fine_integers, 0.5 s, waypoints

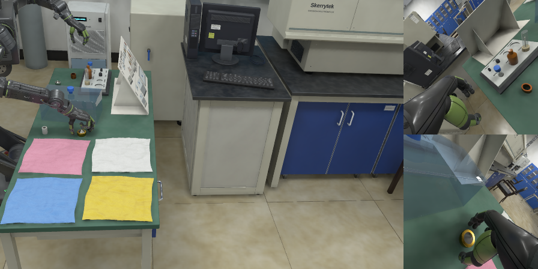R 338 -528 824, -1 -1 -100, 97 24 -1, 63, tips 15 8 124, 23 86 126, 7 86 125, -10 40 66, -21 39 59. L 420 219 965, 1 0 -100, -91 42 -1, 46, tips 15 -16 125, 24 -77 126, 6 -77 125, -10 -40 66, -21 -39 60. Base. Camera 217 -2219 1918, 33 77 -55, 94 -34 9
33812,-52773,82430,-19399,-24655,203,6315,1520,768,12448,2342,8566,12596,659,8601,12542,-980,4038,6586,-2114,3903,5925,41974,21881,96514,-16853,26390,-118,4610,1482,-1612,12471,2400,-7708,12554,649,-7736,12545,-981,-4006,6574,-2132,-3926,5969,0,0,0

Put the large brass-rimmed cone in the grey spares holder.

33866,-52825,81754,-19407,-24664,200,6326,1523,709,12447,2339,8585,12596,657,8620,12545,-984,4045,6591,-2088,3895,5924,41961,21896,96517,-16855,26394,-117,4597,1487,-1539,12480,2402,-7689,12552,647,-7805,12585,-983,-4008,6570,-2128,-3930,5898,9,4,4
